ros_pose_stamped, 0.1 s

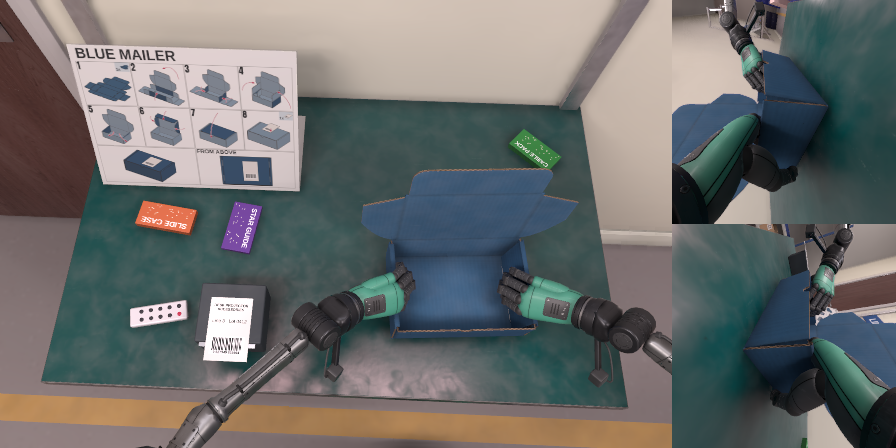R 535 -133 805, 62 11 -78, 1 99 15, 30, tips 15 24 124, 21 69 125, 4 69 125, -13 70 122, -28 72 109. L 539 124 820, 66 -11 -74, 1 99 -14, 30, tips 15 -24 125, 21 -69 125, 4 -69 125, -13 -70 121, -28 -72 109. Base. Camera 210 211 1848, 40 1 -91, 2 -100 0
right_pose: {position: {x: 0.5354, y: -0.1332, z: 0.8051}, orientation: {x: 0.029, y: 0.943, z: 0.069, w: 0.324}}
right_gripper: {position: 0.0298}
right_thumb: {thumb_x: 0.0153, thumb_y: 0.0242, thumb_z: 0.1243}
right_index: {index_x: 0.0213, index_y: 0.0687, index_z: 0.1251}
right_middle: {middle_x: 0.0039, middle_y: 0.0695, middle_z: 0.1254}
right_ring: {ring_x: -0.0127, ring_y: 0.0696, ring_z: 0.1220}
right_little: {little_x: -0.0279, little_y: 0.0716, little_z: 0.1091}
left_pose: {position: {x: 0.5390, y: 0.1235, z: 0.8202}, orientation: {x: -0.021, y: 0.933, z: -0.065, w: 0.352}}
left_gripper: {position: 0.0302}
left_thumb: {thumb_x: 0.0154, thumb_y: -0.0241, thumb_z: 0.1245}
left_index: {index_x: 0.0207, index_y: -0.0692, index_z: 0.1254}
left_middle: {middle_x: 0.0039, middle_y: -0.0694, middle_z: 0.1254}
left_ring: {ring_x: -0.0126, ring_y: -0.0699, ring_z: 0.1215}
left_little: {little_x: -0.0276, little_y: -0.0720, little_z: 0.1089}
base: {forward: 0.0000, left: 0.0000, turn_left: 0.000}

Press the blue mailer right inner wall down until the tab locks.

right_pose: {position: {x: 0.5377, y: -0.1344, z: 0.8039}, orientation: {x: 0.029, y: 0.943, z: 0.068, w: 0.325}}
right_gripper: {position: 0.0296}
right_thumb: {thumb_x: 0.0154, thumb_y: 0.0240, thumb_z: 0.1243}
right_index: {index_x: 0.0209, index_y: 0.0683, index_z: 0.1251}
right_middle: {middle_x: 0.0037, middle_y: 0.0698, middle_z: 0.1254}
right_ring: {ring_x: -0.0127, ring_y: 0.0698, ring_z: 0.1215}
right_little: {little_x: -0.0279, little_y: 0.0721, little_z: 0.1091}
left_pose: {position: {x: 0.5411, y: 0.1225, z: 0.8189}, orientation: {x: -0.021, y: 0.933, z: -0.065, w: 0.352}}
left_gripper: {position: 0.0294}
left_thumb: {thumb_x: 0.0157, thumb_y: -0.0239, thumb_z: 0.1238}
left_index: {index_x: 0.0206, index_y: -0.0691, index_z: 0.1254}
left_middle: {middle_x: 0.0037, middle_y: -0.0686, middle_z: 0.1250}
left_ring: {ring_x: -0.0127, ring_y: -0.0673, ring_z: 0.1207}
left_little: {little_x: -0.0285, little_y: -0.0694, little_z: 0.1087}
base: {forward: 0.0000, left: 0.0001, turn_left: 0.001}
